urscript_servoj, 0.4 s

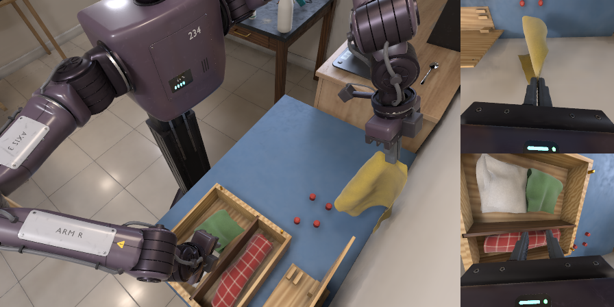R joints 99 63 -125 107 -52 18 -63, 404 -227 161, -12 41 -91, -25 87 42, 31. L joints 122 29 -114 88 -74 10 148, 604 153 392, 33 3 -94, 0 100 3, 2. Torso joints 821. Base. Camera 651 -292 901, -48 34 -80, 69 72 -10
servoj([1.7286, 1.1062, -2.1753, 1.8762, -0.9098, 0.3214, -1.0931]) # right
rq_move(184) # right
servoj([2.1216, 0.4974, -1.9926, 1.5396, -1.2833, 0.1774, 2.5879]) # left
rq_move(250) # left
set_torso([0.821])
set_base([0.000, 0.000, 0.0000])

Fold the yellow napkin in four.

servoj([1.7307, 1.1065, -2.1746, 1.8770, -0.9118, 0.3222, -1.0923]) # right
servoj([2.1649, 0.4883, -2.0252, 1.5452, -1.2709, 0.2096, 2.5958]) # left
rq_move(247) # left
set_torso([0.820])
set_base([0.000, 0.000, -0.0002])
